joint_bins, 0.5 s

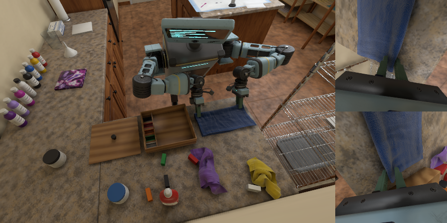R joints 138 21 -102 127 72 -84 18, 447 -49 935, 49 -1 -87, 87 -1 49, 20. L joints 131 59 -96 141 66 -83 -6, 442 222 933, 49 -1 -87, -87 1 -49, 20. Torso joints 362. Base. Camera 963 -300 1763, -57 7 -82, 19 98 -5

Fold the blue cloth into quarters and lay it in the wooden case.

129 129 133 126 138 128 124 46 132 127 131 126 141 124 125 46 128 128 128 128
